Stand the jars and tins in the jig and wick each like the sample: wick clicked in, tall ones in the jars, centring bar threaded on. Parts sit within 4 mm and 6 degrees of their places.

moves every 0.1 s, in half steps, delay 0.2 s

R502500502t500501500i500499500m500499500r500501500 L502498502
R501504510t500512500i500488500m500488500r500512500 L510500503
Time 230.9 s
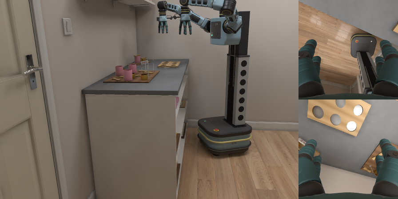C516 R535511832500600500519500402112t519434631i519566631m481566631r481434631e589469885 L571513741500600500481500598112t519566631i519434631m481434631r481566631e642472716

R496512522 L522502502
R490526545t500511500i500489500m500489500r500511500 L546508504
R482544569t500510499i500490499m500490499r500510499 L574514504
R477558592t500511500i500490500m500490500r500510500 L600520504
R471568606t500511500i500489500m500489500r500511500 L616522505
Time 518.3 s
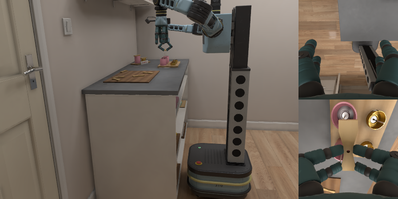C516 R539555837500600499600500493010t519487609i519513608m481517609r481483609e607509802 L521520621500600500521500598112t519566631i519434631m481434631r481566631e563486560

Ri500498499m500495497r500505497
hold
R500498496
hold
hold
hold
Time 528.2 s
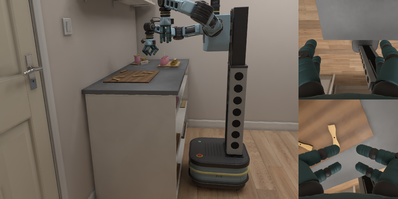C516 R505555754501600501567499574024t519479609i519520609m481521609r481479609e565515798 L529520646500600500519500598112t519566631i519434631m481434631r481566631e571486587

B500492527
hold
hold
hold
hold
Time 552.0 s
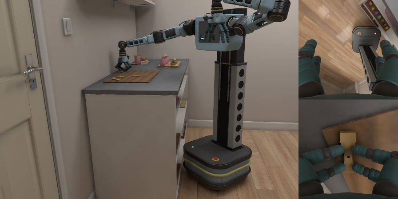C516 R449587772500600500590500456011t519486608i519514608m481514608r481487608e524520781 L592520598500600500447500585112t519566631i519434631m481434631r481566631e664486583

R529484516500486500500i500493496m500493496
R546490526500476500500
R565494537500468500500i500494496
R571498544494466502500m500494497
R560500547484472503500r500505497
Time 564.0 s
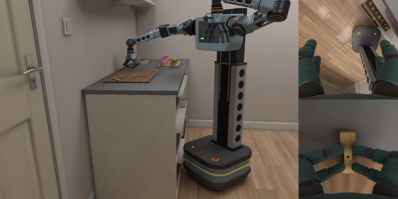C516 R463585786498600492598500480011t519486608i519513608m481513608r481486608e538509799 L592520598500600500447500585112t519566631i519434631m481434631r481566631e664486583

R502512500
hold
hold
hold
R504498500
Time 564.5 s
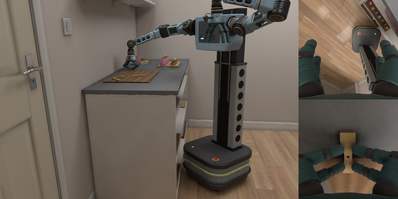C516 R463587785497599484598500479011t519486608i519513608m481513608r481486609e538509800 L592520598500600500447500585112t519566631i519434631m481434631r481566631e664486583

hold
Rt500501499i500498499m500498499r500502499
Rt500500501i500499500m500500499r500500499
Rt500498500i500502500m500502500r500498500
Rt500495500i500505500m500505500r500495500
Rt500493500i500508500m500508501r500492501
Rt500494500
hold
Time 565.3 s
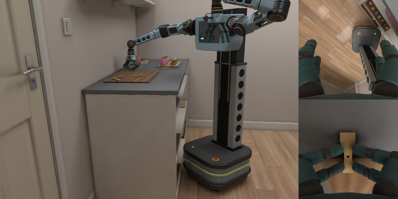C516 R463587785497599484598500479013t519485609i519514609m481514608r481486608e538509800 L592520598500600500447500585112t519566631i519434631m481434631r481566631e664486583

Ri500502500
R500500494
R499504486
R498506478
R496508474
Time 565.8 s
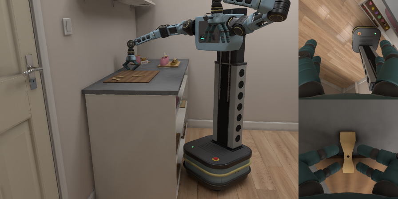C516 R463588785497599484598500479027t519478609i519521609m481521609r481478609e538509800 L592520598500600500447500585112t519566631i519434631m481434631r481566631e664486583

R498508478
R499504486
hold
hold
Rm500501500
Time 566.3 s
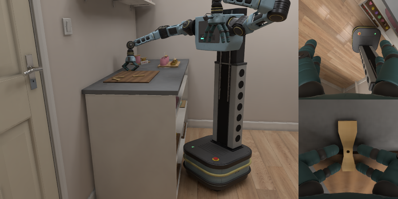C516 R463589781497599484598500479027t519478609i519521609m481521609r481479609e537511799 L592520598500600500447500585112t519566631i519434631m481434631r481566631e664486583

hold
Rt500505500i500495500m500495500r500505500
Rm500495500
hold
Rt500505500i500495500m500500501r500500501
Rt500505500i500495500m500501500r500499500
Rt500505500
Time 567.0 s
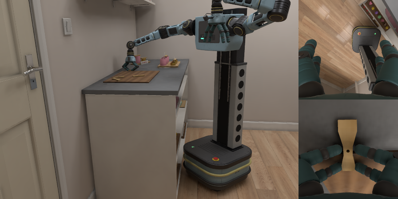C516 R462589781497599484598500479018t519483609i519517609m481518609r481482609e537511799 L592520598500600500447500585112t519566631i519434631m481434631r481566631e664486583

Ri500495500
Rt500500499i500499499m500497499r500503499
Rt500501498i500497497m500494497r500506497
Rr500505498
Rm500496498
Rt500502499
R502498500
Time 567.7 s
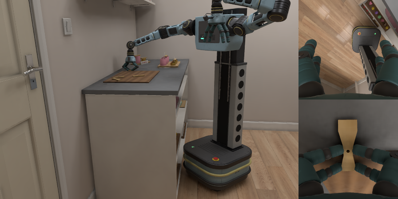C516 R462589781497599484598500479010t519487608i519513608m481518608r481483608e537511799 L592520598500600500447500585112t519566631i519434631m481434631r481566631e664486583

R502490500
R502478500
R502456500
R502434500
R502404500
R502384498
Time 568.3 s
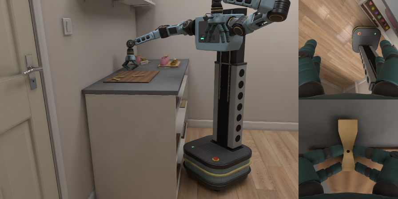C516 R462585781497599484598500479010t519487608i519513608m481518608r481482609e537510799 L592520598500600500447500585112t519566631i519434631m481434631r481566631e664486583

R506374502500496500500
R507376507502490500500
R513398513504482500500
R517424519506474500500
R520456526508464499500
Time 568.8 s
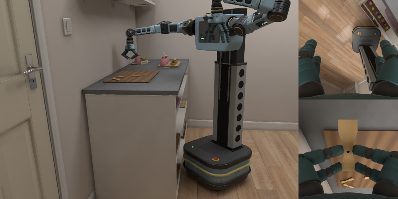C516 R463562781496599485598501482010t519487608i519513608m481518608r481482609e540503802 L592520598500600500447500585112t519566631i519434631m481434631r481566631e664486583

R522476530510458499500
R525490534510454499500
R525496536512454501500
R527498536512454501500
R527498534512454501500
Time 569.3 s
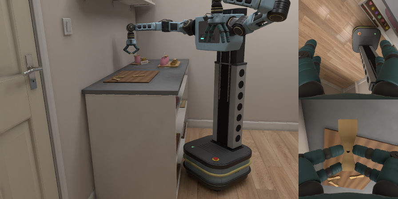C516 R467555787500600490600501508010t519487608i519513608m481518608r481482609e542499803 L592520598500600500447500585112t519566631i519434631m481434631r481566631e664486583

R526498532512454501500
R524498532510458501500e521486510
R520498526508466501500
R515498517506476500500
R509498511504486500500
